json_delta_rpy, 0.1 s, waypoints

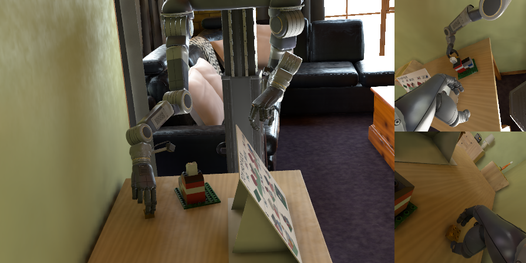R 633 -207 36, 6 -11 -99, 89 46 0, 44, tips 15 17 124, 24 76 125, 7 77 125, -10 40 67, -22 39 60. L 303 134 203, 0 0 -100, -68 73 0, 44, tips 15 -17 124, 24 -76 125, 6 -76 125, -10 -40 66, -21 -39 60. Base. Camera 2005 336 777, -92 -24 -32, -23 97 -8

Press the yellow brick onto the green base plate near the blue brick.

{"right": {"position": {"x": -0.8, "y": 0.0, "z": -14.3}, "rotation": {"roll": 0.3, "pitch": 0.2, "yaw": -0.5}, "grip": 0.35, "thumb": {"thumb_x": 0.0, "thumb_y": 5.0, "thumb_z": 0.0}, "index": {"index_x": 0.0, "index_y": -6.0, "index_z": 0.0}, "middle": {"middle_x": 0.0, "middle_y": -6.0, "middle_z": 0.0}, "ring": {"ring_x": 0.0, "ring_y": 0.3, "ring_z": 0.3}, "little": {"little_x": 0.2, "little_y": 0.0, "little_z": 0.1}}, "left": {"position": {"x": 0.1, "y": -0.1, "z": -0.1}, "rotation": {"roll": 0.0, "pitch": -0.2, "yaw": -0.6}, "thumb": {"thumb_x": -0.3, "thumb_y": 0.8, "thumb_z": 0.0}, "ring": {"ring_x": 0.0, "ring_y": 0.1, "ring_z": 0.0}, "little": {"little_x": 0.6, "little_y": -0.1, "little_z": -0.6}}, "base": {"forward": -0.1, "left": 0.3, "turn_left": 0.0}}
